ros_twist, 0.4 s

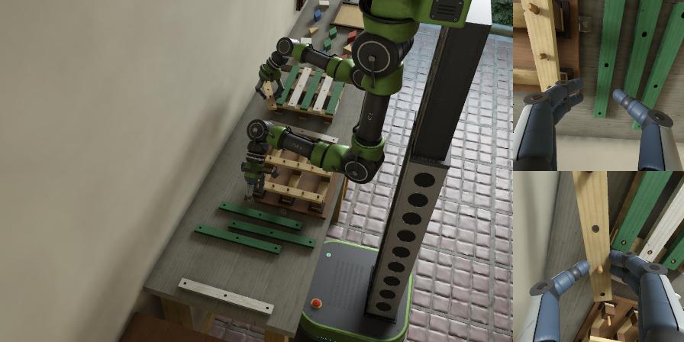R 506 -335 954, -1 -2 -100, -91 -42 1, 25, tips 0 -20 144, 12 22 146, -12 22 146. L 409 205 943, -1 -1 -100, 5 100 -1, 42, tips 0 30 145, 12 -29 147, -12 -29 147. Base. Camera 60 1356 2231, 20 -68 -70, -96 -29 0

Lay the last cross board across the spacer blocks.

right_twist: {linear: {x: -0.175, y: 0.196, z: 0.002}, angular: {x: -0.02, y: 0.02, z: 0.86}}
right_gripper: {position: 0.010}
right_thumb: {thumb_x: 0.000, thumb_y: 0.000, thumb_z: 0.000}
right_index: {index_x: 0.000, index_y: 0.000, index_z: 0.000}
right_middle: {middle_x: 0.000, middle_y: 0.000, middle_z: 0.000}
left_twist: {linear: {x: 0.009, y: 0.008, z: -0.007}, angular: {x: 0.00, y: 0.00, z: 0.00}}
left_gripper: {position: 0.042}
left_thumb: {thumb_x: 0.000, thumb_y: 0.000, thumb_z: 0.000}
left_index: {index_x: 0.000, index_y: 0.000, index_z: 0.000}
left_middle: {middle_x: 0.000, middle_y: 0.000, middle_z: 0.000}
cmd_vel: {linear: {x: 0.000, y: 0.000}, angular: {z: 0.000}}
